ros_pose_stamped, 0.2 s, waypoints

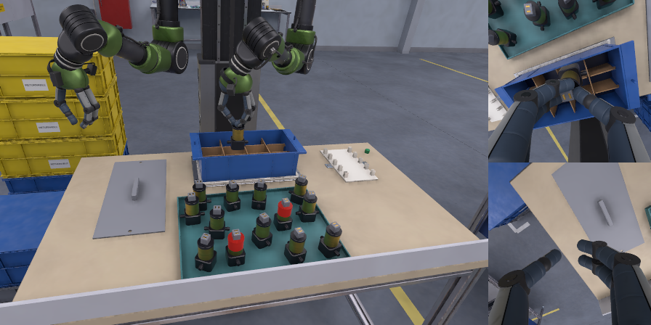R 343 -461 222, 0 0 -100, 45 89 0, 21, tips 0 -20 146, 12 18 146, -12 18 146. L 342 -45 205, 3 7 -100, -42 -90 -8, 4, tips 0 12 144, 12 -3 144, -12 -15 147. Base. Camera 1145 -202 561, -83 19 -52, 19 98 5
right_pose: {position: {x: 0.3427, y: -0.4608, z: 0.2217}, orientation: {x: -0.229, y: -0.973, z: -0.001, w: 0.003}}
right_gripper: {position: 0.0212}
right_thumb: {thumb_x: 0.0000, thumb_y: -0.0199, thumb_z: 0.1456}
right_index: {index_x: 0.0115, index_y: 0.0185, index_z: 0.1463}
right_middle: {middle_x: -0.0115, middle_y: 0.0185, middle_z: 0.1463}
left_pose: {position: {x: 0.3422, y: -0.0449, z: 0.2051}, orientation: {x: -0.975, y: 0.218, z: -0.006, w: 0.039}}
left_gripper: {position: 0.0039}
left_thumb: {thumb_x: 0.0000, thumb_y: 0.0123, thumb_z: 0.1441}
left_index: {index_x: 0.0115, index_y: -0.0026, index_z: 0.1443}
left_middle: {middle_x: -0.0115, middle_y: -0.0148, middle_z: 0.1466}
base: {forward: 0.0000, left: 0.0000, turn_left: 0.000}

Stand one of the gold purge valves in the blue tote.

right_pose: {position: {x: 0.3431, y: -0.4603, z: 0.2218}, orientation: {x: -0.233, y: -0.972, z: 0.003, w: 0.002}}
right_gripper: {position: 0.0216}
right_thumb: {thumb_x: 0.0000, thumb_y: -0.0205, thumb_z: 0.1449}
right_index: {index_x: 0.0115, index_y: 0.0184, index_z: 0.1468}
right_middle: {middle_x: -0.0115, middle_y: 0.0184, middle_z: 0.1468}
left_pose: {position: {x: 0.2798, y: -0.0411, z: 0.1935}, orientation: {x: -0.977, y: 0.207, z: 0.000, w: 0.042}}
left_gripper: {position: 0.0000}
left_thumb: {thumb_x: 0.0000, thumb_y: -0.0007, thumb_z: 0.1384}
left_index: {index_x: 0.0115, index_y: 0.0014, index_z: 0.1423}
left_middle: {middle_x: -0.0115, middle_y: 0.0027, middle_z: 0.1391}
base: {forward: 0.0000, left: -0.0002, turn_left: 0.000}
